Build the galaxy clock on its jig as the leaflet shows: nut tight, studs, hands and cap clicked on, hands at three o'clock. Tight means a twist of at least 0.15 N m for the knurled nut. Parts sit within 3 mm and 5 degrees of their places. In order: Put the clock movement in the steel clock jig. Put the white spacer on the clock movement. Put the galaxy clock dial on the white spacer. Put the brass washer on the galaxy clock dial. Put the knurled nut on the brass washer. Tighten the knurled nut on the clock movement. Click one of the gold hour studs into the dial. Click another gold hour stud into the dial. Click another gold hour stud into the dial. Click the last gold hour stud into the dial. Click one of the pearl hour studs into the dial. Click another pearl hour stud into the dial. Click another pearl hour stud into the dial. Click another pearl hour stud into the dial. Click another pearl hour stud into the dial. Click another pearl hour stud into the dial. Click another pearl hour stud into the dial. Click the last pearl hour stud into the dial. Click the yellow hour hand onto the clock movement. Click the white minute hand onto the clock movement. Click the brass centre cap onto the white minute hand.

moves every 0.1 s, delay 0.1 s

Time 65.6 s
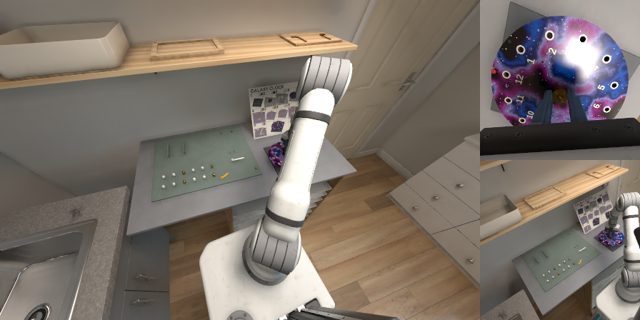C550 R561667401500600500543500410023e540541341 E479550

R500501500500556501500
R500501500500555500500
R500501500500555500500
R500501500501556500500
R500501500501556501500
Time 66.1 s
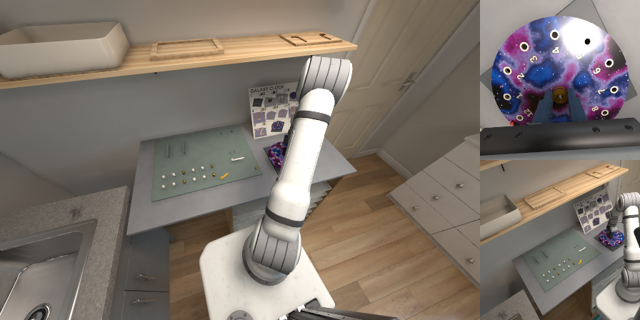C550 R561667401500600500459500409023e540541341 E479550

R500501500501556500500
R500501500500555500500
R500501500500555500500
R500501500500555501500
R500501500500552501500
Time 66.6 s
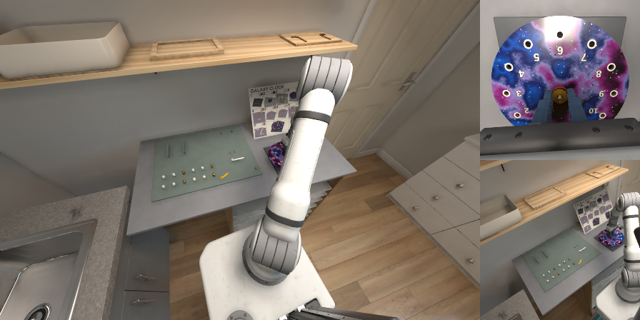C550 R561667401500600500402500482023e540541341 E479550

R500501500500534500500
R500501500500514500500
R500501500500503500500
hold
hold
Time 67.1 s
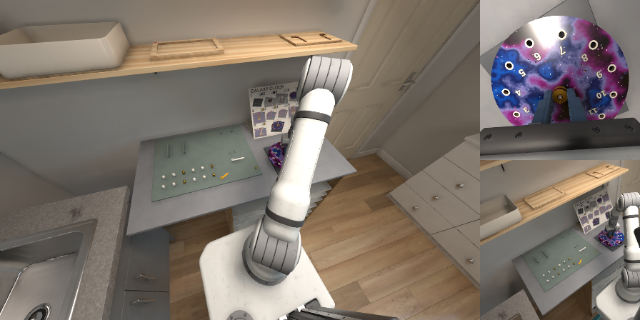C550 R561668401500600500401500513022e540541341 E479550

R500501500500500500510
hold
hold
hold
R500500500500496500500
R500499500500477500500
